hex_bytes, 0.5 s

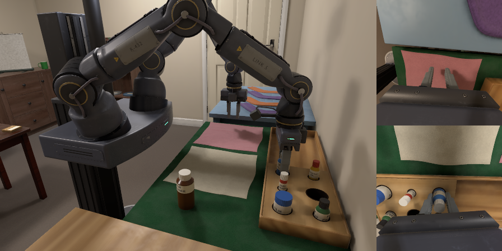R 256 359 577, 0 100 0, 25 0 97, 31. L 192 359 1014, 0 100 0, 93 0 -36, 28. Base. Camera 418, -1 37 93, 100 4 0

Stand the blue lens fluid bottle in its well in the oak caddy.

8028028308008008005D8800800800800800800BED800800800
